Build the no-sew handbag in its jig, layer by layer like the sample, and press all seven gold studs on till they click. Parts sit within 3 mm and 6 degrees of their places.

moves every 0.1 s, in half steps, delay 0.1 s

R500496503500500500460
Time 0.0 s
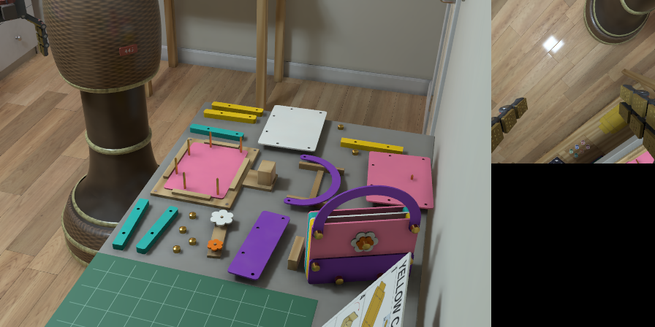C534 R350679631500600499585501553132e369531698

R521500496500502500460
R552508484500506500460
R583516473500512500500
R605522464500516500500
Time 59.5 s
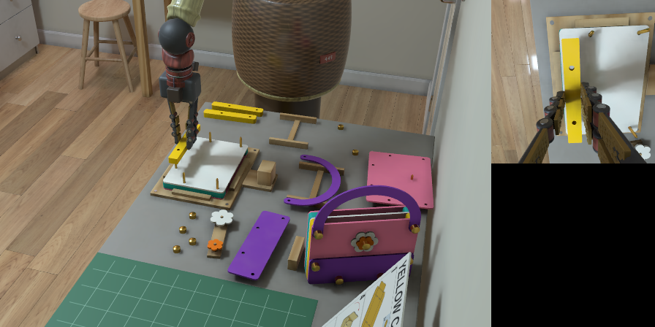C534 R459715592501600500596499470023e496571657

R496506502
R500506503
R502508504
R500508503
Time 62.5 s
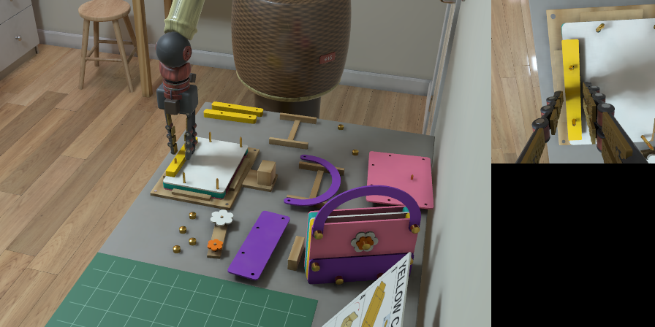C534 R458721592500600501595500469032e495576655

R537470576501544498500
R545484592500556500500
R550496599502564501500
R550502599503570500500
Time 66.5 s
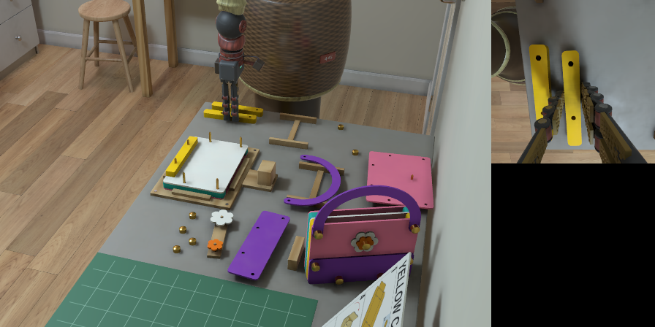C534 R491734656500600500474500403024e501562673

hold
R499494502
R500480497
R498464489
R493452462
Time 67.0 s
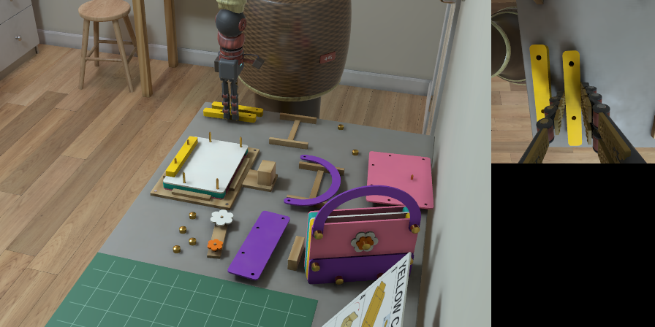C534 R490731655500600500474500403023e502561674

R490450437500502500500
R489456419
R488462413500502500500
R487466412500504500500
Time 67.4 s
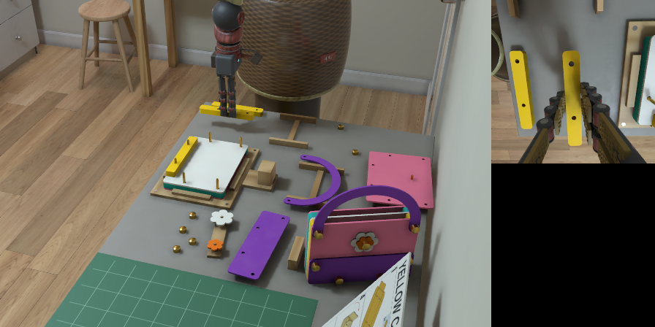C534 R488722640500600500473500404023e506555673

R488468413
R488472420
R491476430498502499500
R493482450
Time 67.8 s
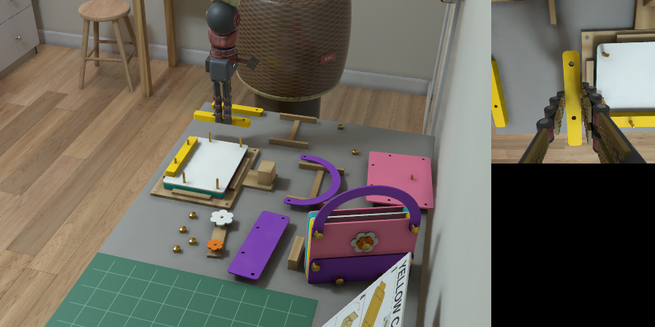C534 R486716621500600501471501404023e508555668

R494486468
R498492486
hold
hold
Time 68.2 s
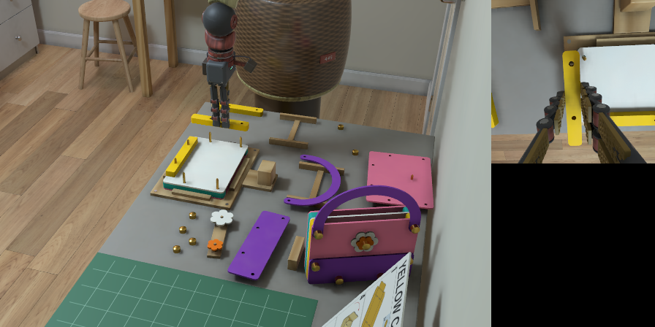C534 R485714615501600501471501404023e508556666

R500496503
R500496500
R499498484499500502500
R497502470
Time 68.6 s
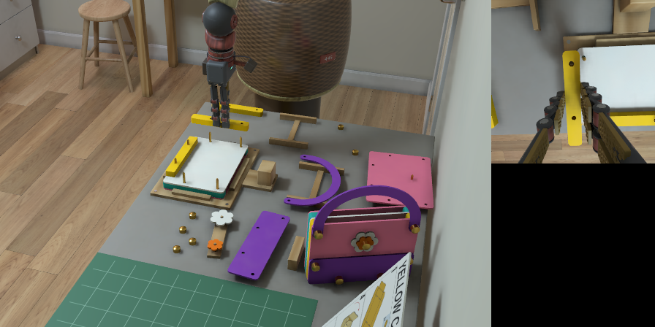C534 R485714614501600500471500404023e508556666

R497506475
R498506489
R500506500
R500506503
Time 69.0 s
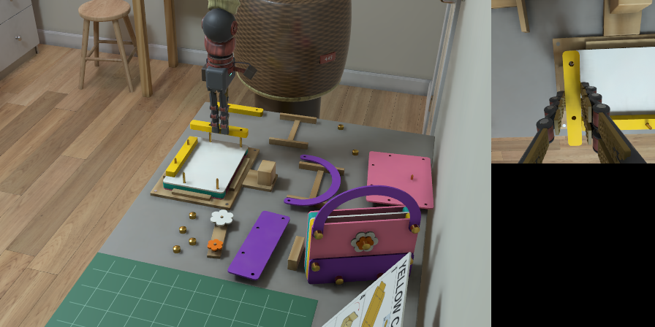C534 R484716609500600500471500404023e508559663

R500506503
R500506503
hold
R500498503
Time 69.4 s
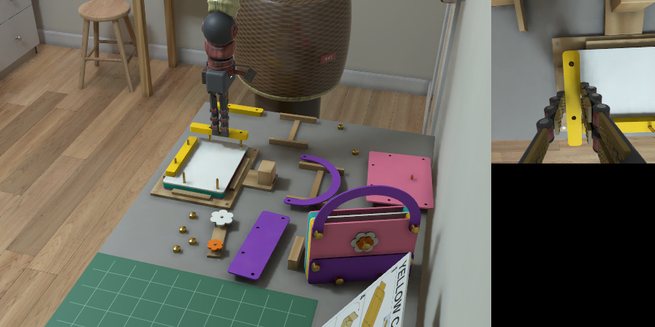C534 R484718610500600500471500404023e508561662

hold
R500496503
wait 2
R500498503498502499500
R500508503
R502518504
